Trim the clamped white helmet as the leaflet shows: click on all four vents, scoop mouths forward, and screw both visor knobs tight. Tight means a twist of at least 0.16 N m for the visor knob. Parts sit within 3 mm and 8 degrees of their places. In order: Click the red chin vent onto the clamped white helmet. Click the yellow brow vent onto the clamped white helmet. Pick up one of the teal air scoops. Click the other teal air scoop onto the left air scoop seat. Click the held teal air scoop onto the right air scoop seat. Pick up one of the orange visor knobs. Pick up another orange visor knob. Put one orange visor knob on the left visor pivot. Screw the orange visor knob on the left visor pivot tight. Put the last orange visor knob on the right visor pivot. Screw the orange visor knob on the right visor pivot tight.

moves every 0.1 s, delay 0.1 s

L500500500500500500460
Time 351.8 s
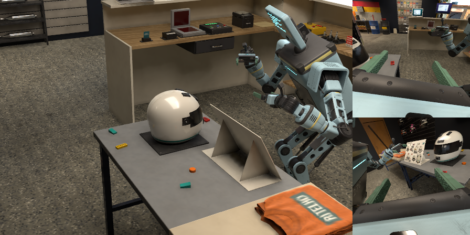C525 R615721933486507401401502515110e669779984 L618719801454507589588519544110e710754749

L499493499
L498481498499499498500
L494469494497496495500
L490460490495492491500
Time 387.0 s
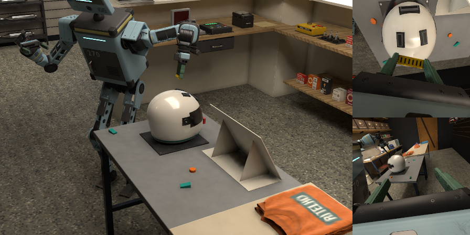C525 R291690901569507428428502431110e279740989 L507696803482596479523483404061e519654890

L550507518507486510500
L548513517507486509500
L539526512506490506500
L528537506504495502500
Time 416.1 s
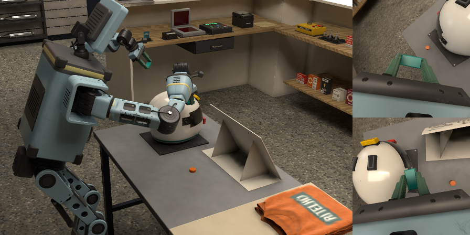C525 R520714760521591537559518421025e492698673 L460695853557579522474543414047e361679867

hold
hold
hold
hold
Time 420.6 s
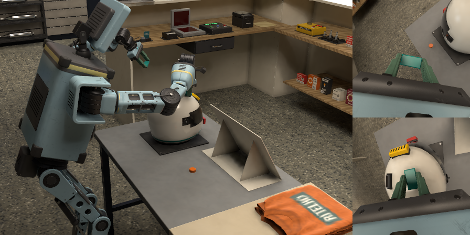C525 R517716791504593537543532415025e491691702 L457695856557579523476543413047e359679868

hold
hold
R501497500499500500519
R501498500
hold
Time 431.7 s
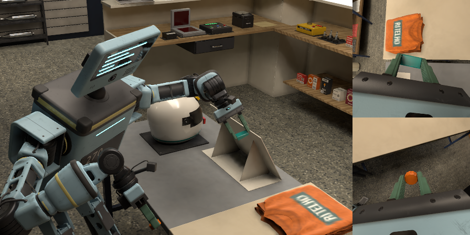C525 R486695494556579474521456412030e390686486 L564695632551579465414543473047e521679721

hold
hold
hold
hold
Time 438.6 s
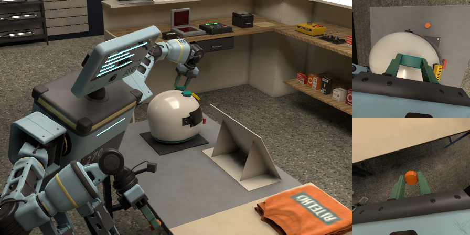C525 R486696494556579474521457412030e390686486 L505714810464593507588532534047e468652755

L499503498
L499503499
L500502499
hold
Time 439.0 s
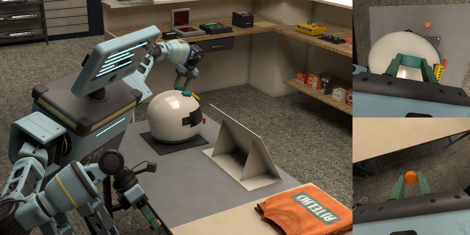C525 R486696494556579474521457412030e390686486 L505715809464593507588532534047e468652756

hold
L500504499
L499506498
L499508497
L499509496
L499510496
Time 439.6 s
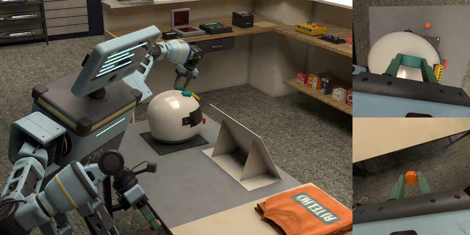C525 R486696493556579475521457412030e390686486 L505715809464593508589532534047e467652756

hold
L499511495
hold
hold
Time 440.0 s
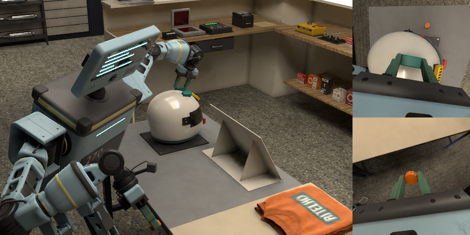C525 R486696493556579475521457412030e390686486 L505715809464593508589531534047e467651756

L499506498
L500502499
L500500501
L501498501
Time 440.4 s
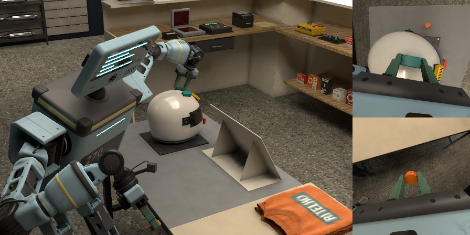C525 R486696494556579474521457412030e390686485 L505715809464593508589531534047e467651755

hold
hold
L500499501499500500519
L500500500
hold
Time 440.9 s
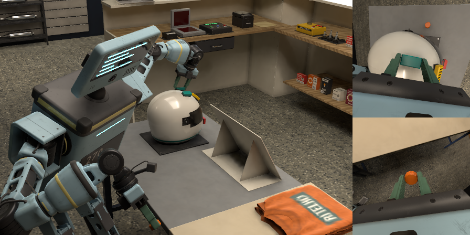C525 R486696493556579474521457412030e390686485 L505715809464593507589531534057e467652756

L500500500
L500499501
L501498501
L504489501499503500500
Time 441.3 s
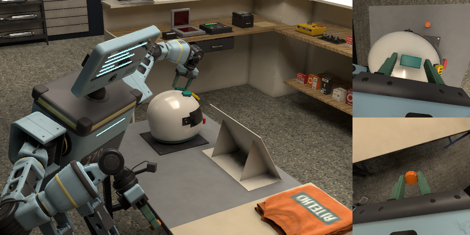C525 R486696494556579474521457412030e390686486 L505715809464593507589532534066e468652756

L508478500497507498500
L515467492494515496500
L521462481491522494490e494488497
L525467468490525493500e488487497
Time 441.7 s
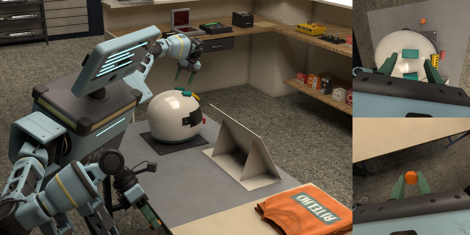C525 R486696494556579474521457412030e390686486 L510704807469595506594530516066e469649754

L526476458491525493500e485487498
L526485453492523493500
L525492450493521494500
L525497449495519494500
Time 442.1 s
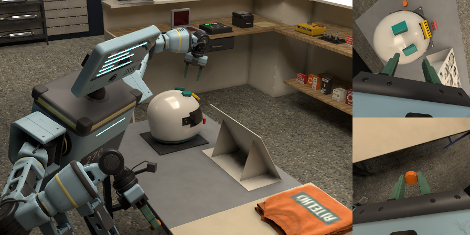C525 R486696494556579474521457412030e390686486 L521694789481598503596519478056e463644754

L524499448495517494500
L524502448495516495500e500504502
L524505448496515495500e504506502
L523509448497514495500e508506501
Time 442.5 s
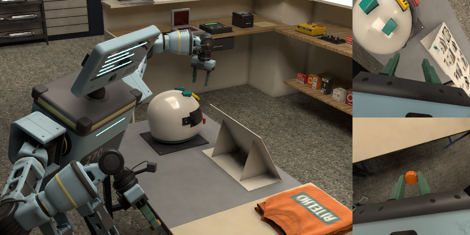C525 R486696494556579474521457412030e390686486 L532694766490599502587510452056e461643753

L521510450498512496500e511507501
L517508459498509497500
L512507471498506498500
L507505485
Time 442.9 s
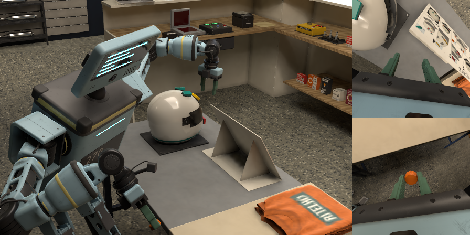C525 R486696493556579474521457412030e390686486 L540697747495600501579504438056e465645754

hold
hold
hold
B499500501
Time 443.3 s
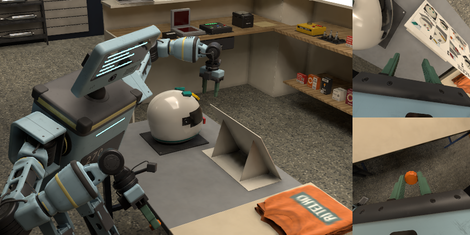C525 R486696494556579474521457412030e390686486 L541698745496600500578503437056e467646754

B491501508
B477503521
B462505535
B451506544
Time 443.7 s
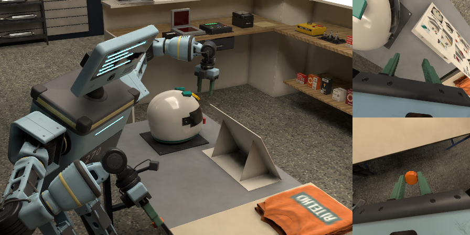C525 R487697500557579477525457413030e390686488 L532698753495600500580504441056e460646758

B448506546
B453505542
B464504533
B480502519
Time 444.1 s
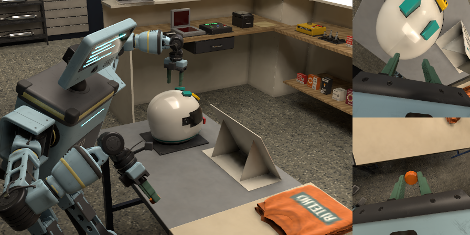C525 R484695525560579484536456418030e392686499 L494698782496600499588503452056e424646776

B495501507
B503504506
B506510513
B506515523
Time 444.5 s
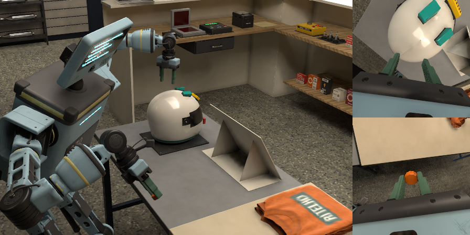C525 R487696530560579487539457419030e393686502 L489698787496600499589503455056e415646781

B506520530
B507525537
B509529542
B510532547
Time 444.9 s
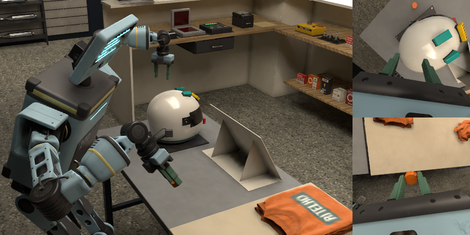C525 R504696550561579493547457423030e411686511 L480698806496600499593503464056e408646790

B510534550
B510536553
L499500500 B511536554
B511536554
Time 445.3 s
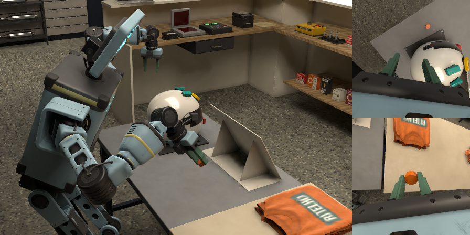C525 R526696583561579502558457431030e440686530 L463698833496600498598503479056e395646806

B511536552
B511534549
B510531546
B509527541
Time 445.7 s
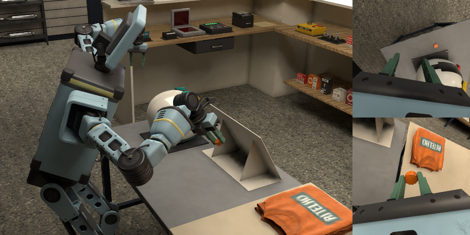C525 R543696621560579512568457441030e467686555 L442698857497600497600503495056e378646820

B507523535
B506519529
B505515522
B503509514
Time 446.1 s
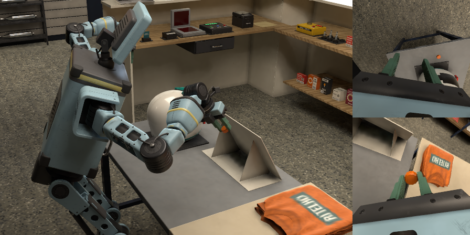C525 R551696646559579518574457449030e483686575 L426698870497600497600503505056e365646827

hold
hold
hold
hold
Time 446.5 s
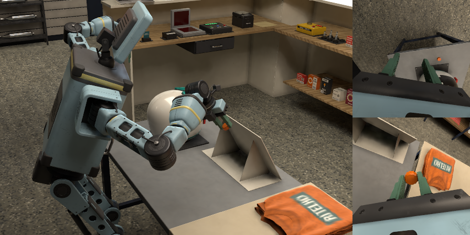C525 R552696649559579519575457450030e487686579 L423698872497600497600503506056e362646829

hold
hold
hold
hold
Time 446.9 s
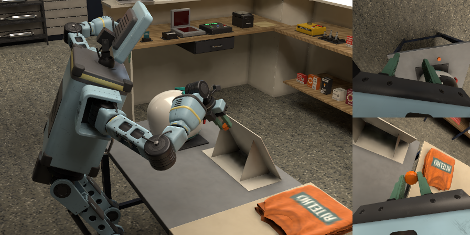C525 R552696650559579519575457450030e486686579 L423698872497600497600503506056e362646829

L511504495500502499500
L523508490501504499500
L534513484501506498500
L542516480501507498500
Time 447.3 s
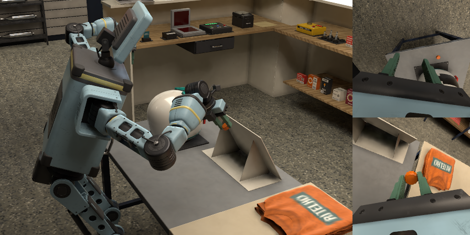C525 R552696650559579519575457450030e486686579 L430700869498600498600502502056e364647830

L544520479501506498500
L544522479501504498500
L543525480
L541527480500501500500
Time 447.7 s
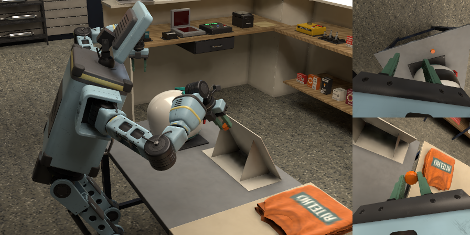C525 R552696650559579519575457450030e487686579 L449709860500600500600500495056e374654837

L540529480
L539531481
L537533482
L535536483e534554501
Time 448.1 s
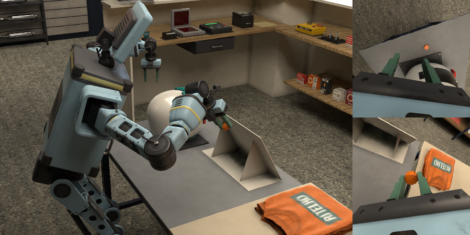C525 R552696650559579519575457450030e487686579 L466723852500600499600500494056e388674844

L532538484e531541497
L530540484
L526544486
L523546488501501499500
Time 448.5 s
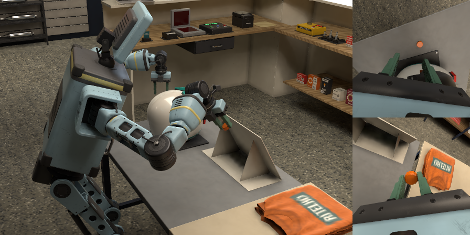C525 R552696650559579519575457450030e487686579 L480740845500600499600500495056e403695843

L518549491
L513548493
L507540495
L503529498
